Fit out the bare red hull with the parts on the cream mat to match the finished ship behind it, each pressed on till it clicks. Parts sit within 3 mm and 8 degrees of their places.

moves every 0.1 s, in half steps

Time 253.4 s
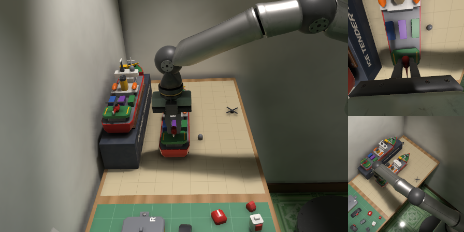C533 R492640443501600501600499496017e577553436

R499510502
R500510500
R498510499
R498508499
R500508500
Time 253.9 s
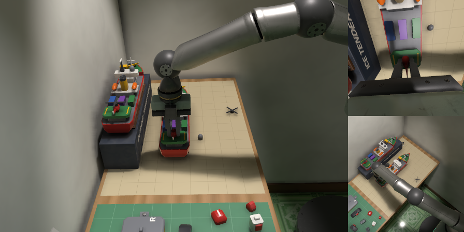C533 R491643443501600501600499496017e576555435

R500508500
hold
hold
R500510500
R500518500
R500524500
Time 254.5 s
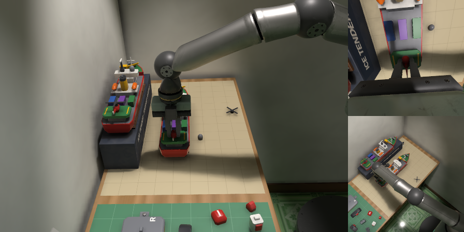C533 R491644443501600501600499496017e576556435

R500530500
R500534500
R500536500
R500538500
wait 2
R500522500
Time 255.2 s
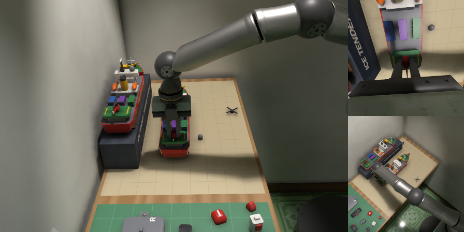C533 R491644443500600501600500496017e576556436

R500510500
R500500500
R500496500
R500494500
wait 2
R500494500500500500511
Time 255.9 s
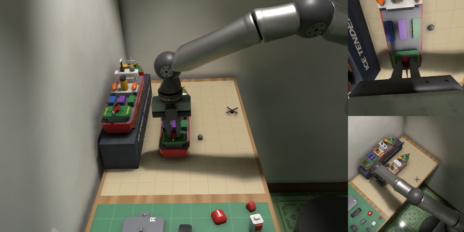C533 R491644443501600501600499496017e576555436

hold
hold
hold
hold
hold
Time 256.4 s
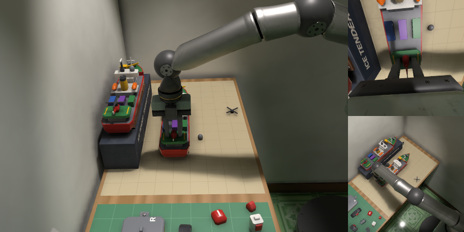C533 R491643443501600501600499496028e576555436

R503472503
R510448510500496500500
R534462535500488500500
R559496561500482500500e529440508
R573512572498478499500
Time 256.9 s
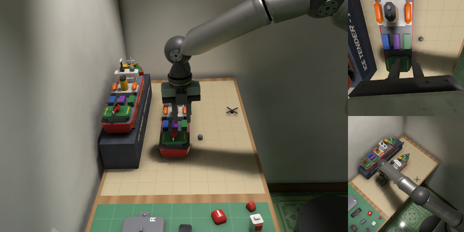C533 R501637452501600501600499506028e581544437

R575516573500476500540
R575518576500476500540
R575518573501476498528
R573520575501476498500
R573520575498476499500
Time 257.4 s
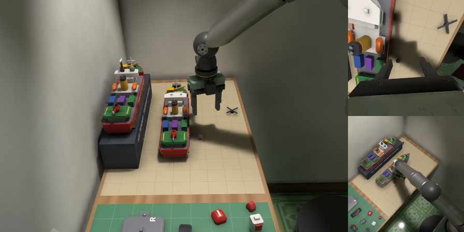C533 R521642473501600501596499530071e589531446

R575518576498476499500
R573518575500476500500
R575520573500476500500
R573518572500478500500
R564516564500480500500
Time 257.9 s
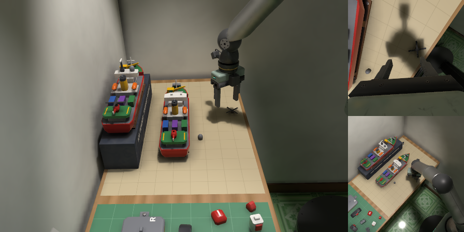C533 R539647492500600500587500549071e594523460

R552514553500484500500
R530508530
R508502509501498498500
R500500500
hold
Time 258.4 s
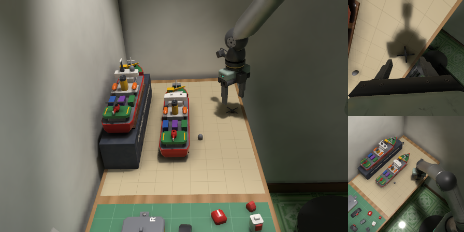C533 R546649499500600500583499555071e596522466

R500502500
R498518499499498502500
R498536499
R500542500
R500538497500500500494
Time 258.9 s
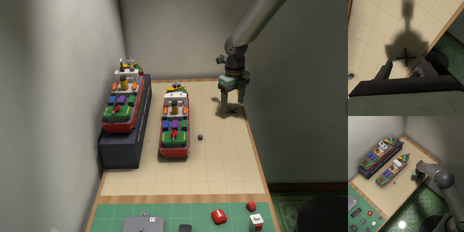C533 R546656499500600500583500556071e593525468

R500532500
R500524500
R500514500
hold
hold
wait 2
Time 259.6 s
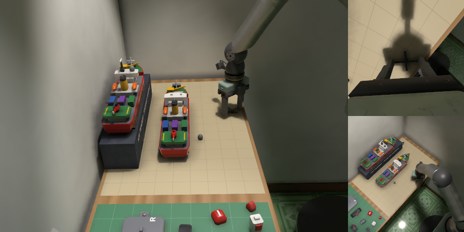C533 R546660499500600500583500556065e590528469

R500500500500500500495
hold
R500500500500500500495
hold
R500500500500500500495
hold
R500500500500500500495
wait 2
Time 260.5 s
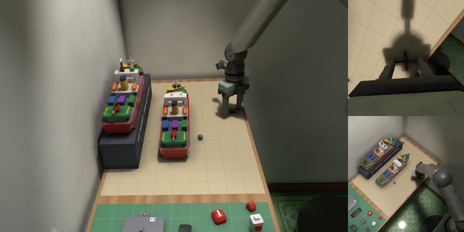C533 R546660499500600500583500556057e590528469

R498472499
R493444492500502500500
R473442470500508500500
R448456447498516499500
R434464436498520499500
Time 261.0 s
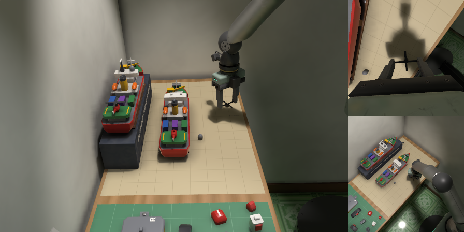C533 R538648491500600499588500548058e594524462

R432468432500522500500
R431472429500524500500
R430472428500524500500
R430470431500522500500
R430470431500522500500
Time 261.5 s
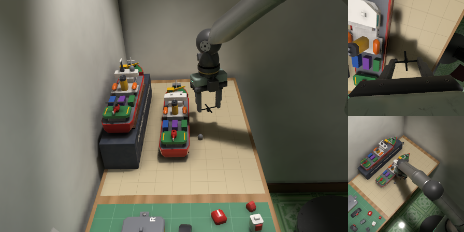C533 R519639471501600500596500528057e590529448

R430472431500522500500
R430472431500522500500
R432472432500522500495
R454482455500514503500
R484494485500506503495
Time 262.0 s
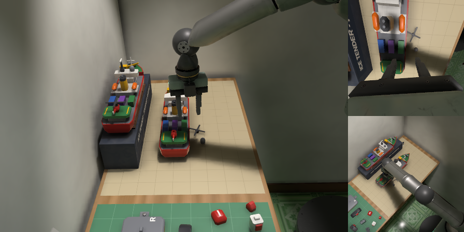C533 R504633455500600500599500511045e585538440

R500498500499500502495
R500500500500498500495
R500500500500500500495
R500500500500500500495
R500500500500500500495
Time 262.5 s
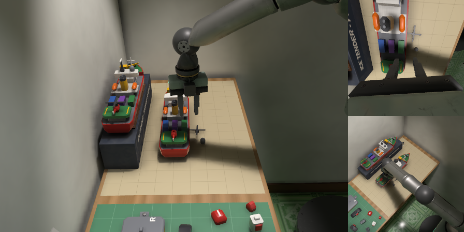C533 R504633455500600500599500511032e585537440

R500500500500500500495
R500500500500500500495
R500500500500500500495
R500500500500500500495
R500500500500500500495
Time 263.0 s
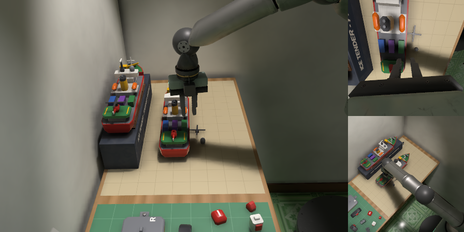C533 R504633455500600500599500511020e585537440

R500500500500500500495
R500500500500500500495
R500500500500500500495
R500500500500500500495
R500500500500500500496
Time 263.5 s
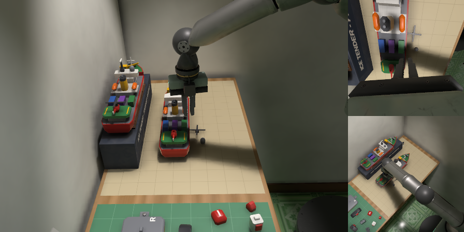C533 R504633455500600500599500511010e585537440

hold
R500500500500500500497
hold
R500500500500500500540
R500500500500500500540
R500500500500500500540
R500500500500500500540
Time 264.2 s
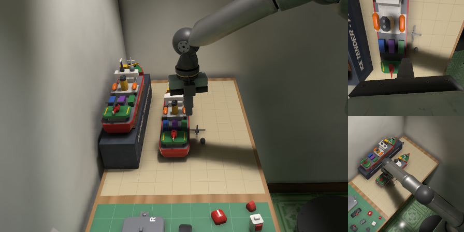C533 R504633455500600500599500511000e585537440

R500500500500500500540
R500500500500500500534
hold
hold
hold
hold
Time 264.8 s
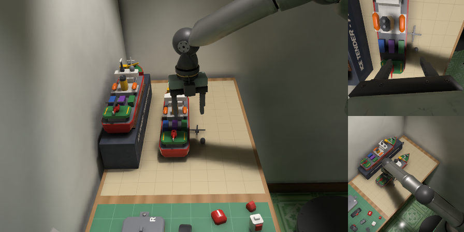C533 R504633455500600500599500511072e585537440

R501498527497514507500
R503496557493528515460
R504494581489538520500
R504494593485546521500
R505492599482548522500
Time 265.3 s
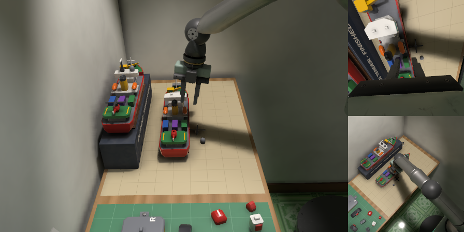C533 R505632474483598493596515477032e588531448

R505490599480548522500
R503492598477548522500
R501494601477548522500
R491496601475546521500
R482500599472544519500
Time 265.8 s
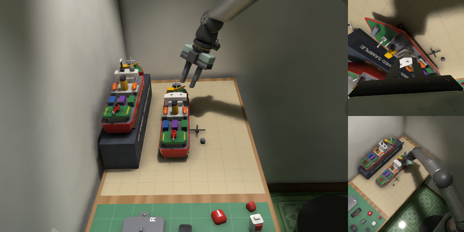C533 R503630502459590484572522434032e591527468

R472506598471542520500
R464508595471542520500
R459510593469540519500
R453514590469538519500e483556569
R450516588469536519500e483562566
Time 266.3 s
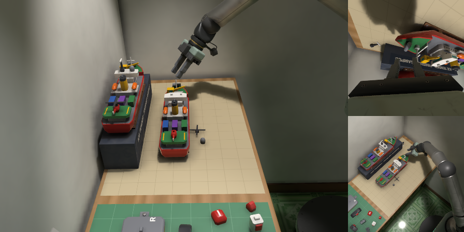C533 R492633528437575480538507408032e588538489

R449516582471534520500e484566567
R449522579474534520500
R448530571481532518500
R448536558491532518500
R448540548498532519500
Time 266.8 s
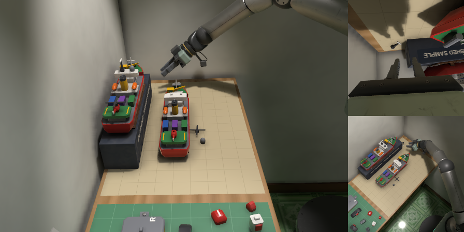C533 R478641547421560490507493400032e584556503

R450546537505532517500
R453550529510532516500
R457546522512528517500
R464542519510524516500
R478526511507514508500
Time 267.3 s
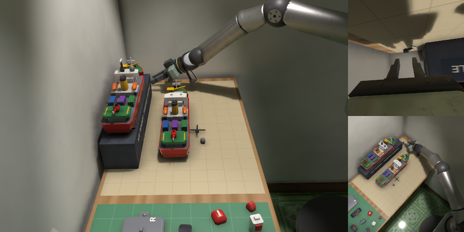C533 R467653555413548515482499402032e580571506

hold
R497498495502502501500
R498502496
hold
R497502500
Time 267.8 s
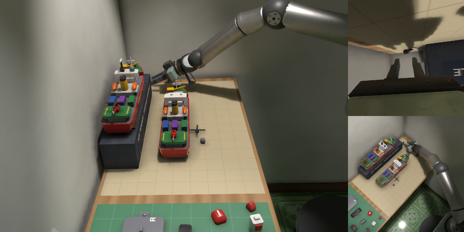C533 R467653555413547517481500402032e579573505

R484508500
R469516500
R463520504
R467520506
R472514506
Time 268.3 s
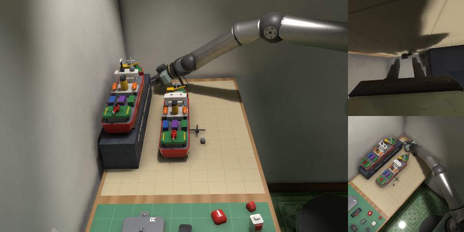C533 R459657556413547517481500402032e578585506

R479510504
R489504501
hold
R499500502
hold
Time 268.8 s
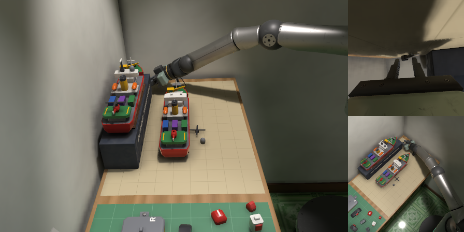C533 R456658556413547517481500402032e578591505

hold
R500500500500502500497
hold
R500500500500500500497
hold
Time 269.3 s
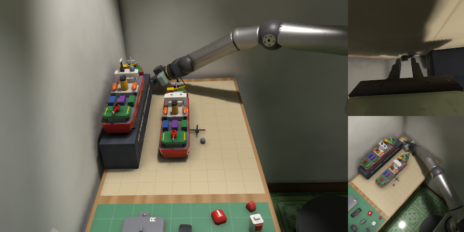C533 R456658556413547518480500402026e578591505

R502500501500500500497
hold
R500500500500500500497
hold
R500500500500500500497
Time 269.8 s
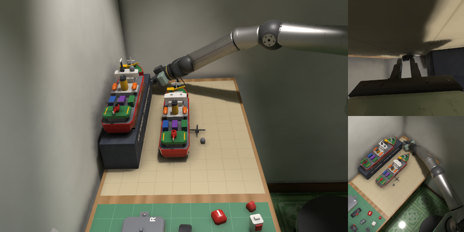C533 R456658556413547518480500402018e578591505

hold
R500500500500500500497
hold
R500500500500500500497
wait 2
R511486499
R524470499e503436500
R540458501
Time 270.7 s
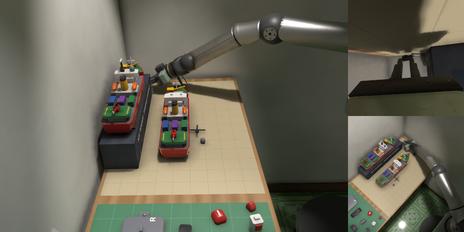C533 R459655556413547518480500402017e578584506

R550458499
R557456503
R558456498501496498500
R558458483501488493500
R559460465500478487500
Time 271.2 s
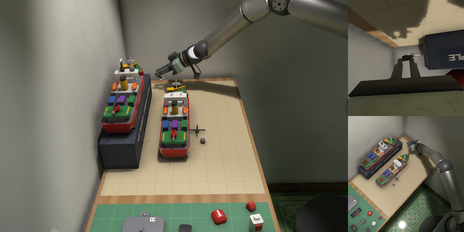C533 R474643555414548515483501401017e584560505

R556472453501470486500
R556488447501466486500
R555498442500462487500
R557498443498462490500
R555500444496462492500
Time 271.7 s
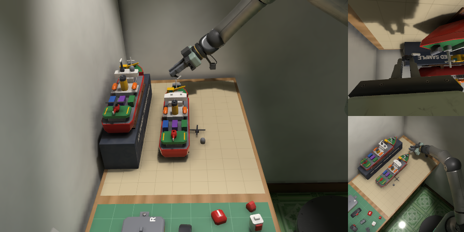C533 R490639541419557489515502401017e591545506

R555502442498460493500
R557504443497460497500
R555502444496460499500
R555502444496460502500
R557506443493462505500
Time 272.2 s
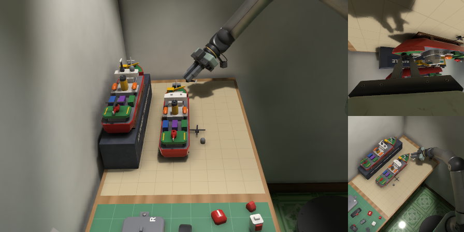C533 R505639526429558460549500413017e595541507

R558510444492462507500
R557518446492462509500e501516514
R552540449492466509500
R544558458492472509500
R529560474495482506500
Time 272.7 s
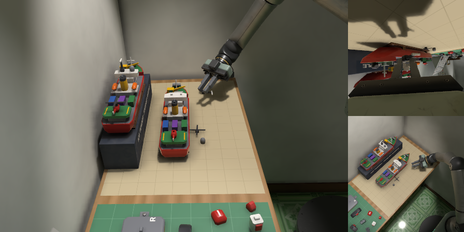C533 R520647512441549436573500432017e596547512

R512554489497492503500
R503532497
R500510500
hold
hold
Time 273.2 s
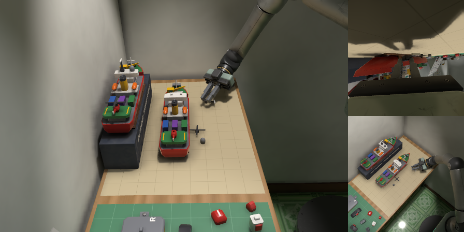C533 R521654511442547433576501435017e594553515

R501510498498500499500
R500518497
R498520499
R500514500
R500508500
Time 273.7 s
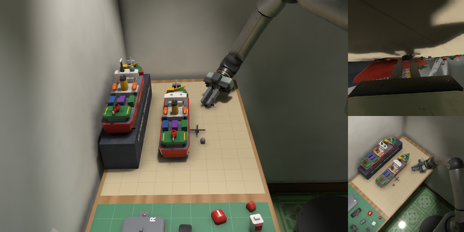C533 R521658510443547433576500435017e593556516

hold
hold
R500502500500500500510
hold
hold
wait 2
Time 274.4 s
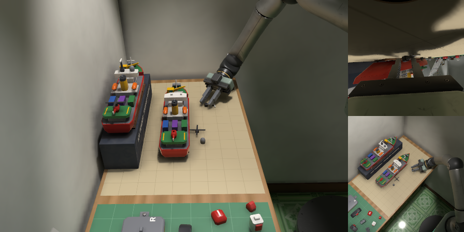C533 R521659510443547433576500435027e593556516

hold
R515486517500502497500
R529476531501504493500
R525478526506510479500
R512486510512518463500
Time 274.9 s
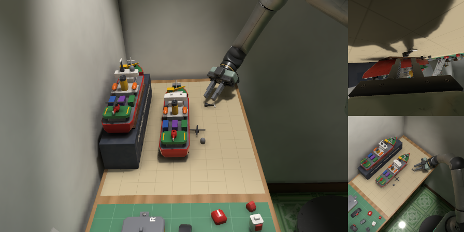C533 R526655515445555438571493430027e595550515

R503490497515524456500
R501494493515526456500
R498496490517528457500
R498496493518530458500
R498494493520534460500
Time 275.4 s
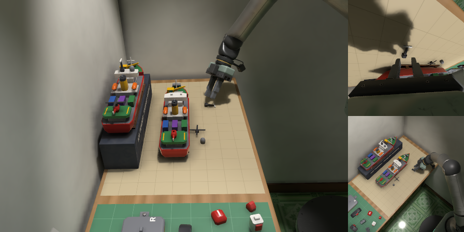C533 R526653514460583462544482412027e591537495

R498494493520536462500
R498492493523536465500
R499492494524536468500
R499490494527536470500
R499492494526534475500
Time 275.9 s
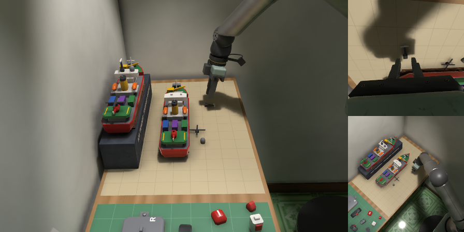C533 R526650512480598494507495400027e586534469

R499494494517522485500
hold
hold
hold
hold
hold
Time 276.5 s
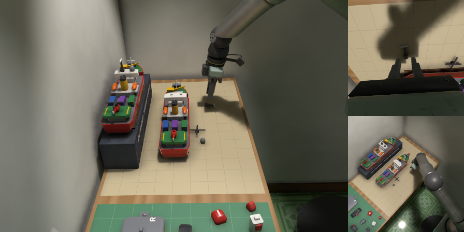C533 R526650512484599500500500400027e584535461

R497520500500494500500
R494538501501488498500
R493542502500490497500
R493538502500494500494
R496532502
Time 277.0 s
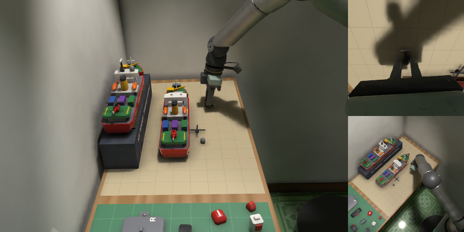C533 R524659512485599499508500400021e581541464

R497524497
R498512499
hold
hold
R500500500500500500495
hold
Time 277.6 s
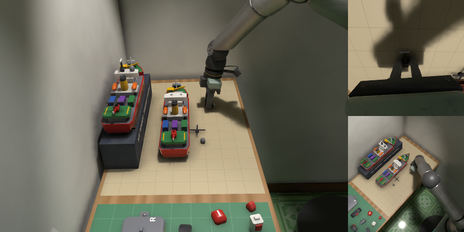C533 R524662512484599499508500400016e580543464

R500500500500500500495
hold
R500500500500500500496
hold
R500500500500500500496
R500500500500500500505
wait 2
R500470500500498500500
R497436500500494503500
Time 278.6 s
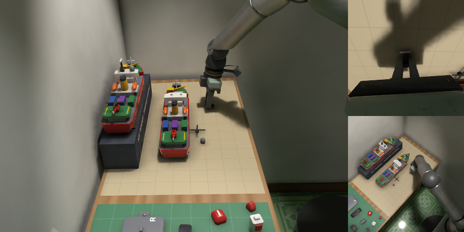C533 R524661512485599499508500400014e580541464

R490410497504480511500
R483404492509464518500
R479414488512456520500
R476434488515450523500
R475454490518448525500
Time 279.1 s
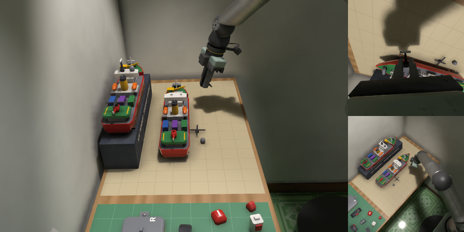C533 R519636510469595500540513409014e593525465

R476468491523450526500
R475478490525450526500e531474535
R474484487525450526500
R476490488527454524500
R479494491528458523500
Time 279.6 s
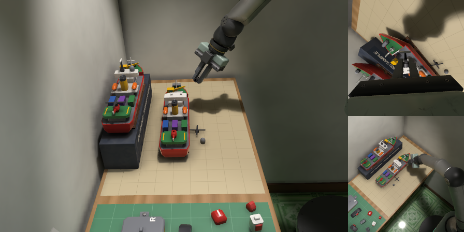C533 R512631507446584501569544443014e602518477

R483496492523468519500
R490496497516478513500
R493496497512484507500
R493506492511484506500
R494502495512484507500e540538612
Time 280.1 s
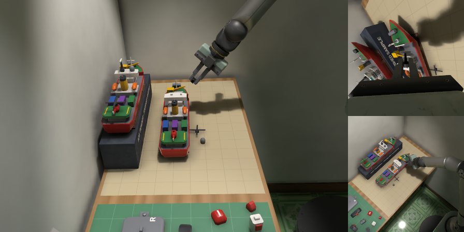C533 R510631504437578501573560467014e610521498

R490494500512486510500
R487492494517480514500
R479494488531468520500
R476494488540462524500
R476492488543464527500
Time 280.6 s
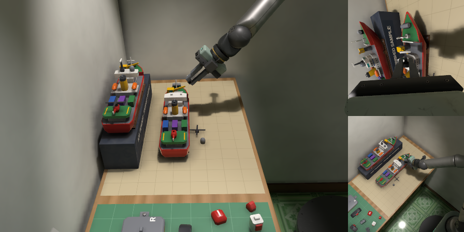C533 R505629503426567502567574501014e618534523

R476492488544466525500
R477494487545468524500
R477496487547470525500
R479494488550472525500e491548524
R479494488552476524500
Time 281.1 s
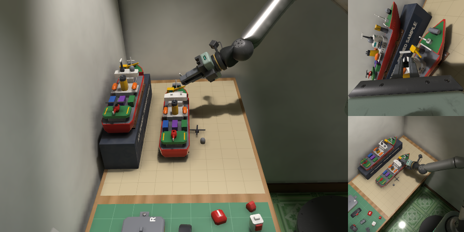C533 R499627500411546503540575552014e617548532

R479494488552478524500
R479496488552480524500
R480494489554484523500
R480494489554486523500
R480494489555488524500e467518486
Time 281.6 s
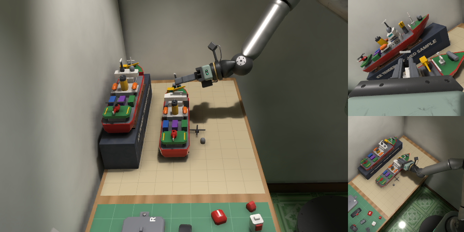C533 R493625496403522503513544589014e610554531

R480496489555492524500e463520483
R480496486556494522500e461520479
R486510489546496519500
R491532495530500514500
R494534498515500507500
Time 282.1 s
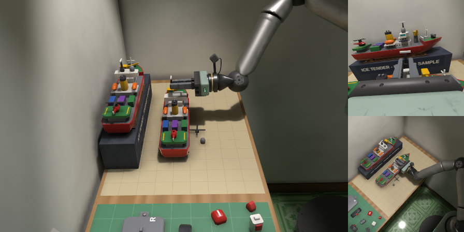C533 R489628494400501503503503600014e600562527

R497516497506500502500
hold
hold
R500504500498500499490
R500508500
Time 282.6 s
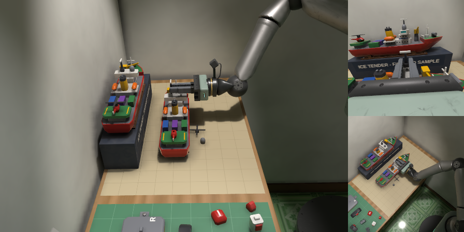C533 R489630494400500503503500600014e599564526

R500510500
R500508500
R500508500
R500508500
R500508500
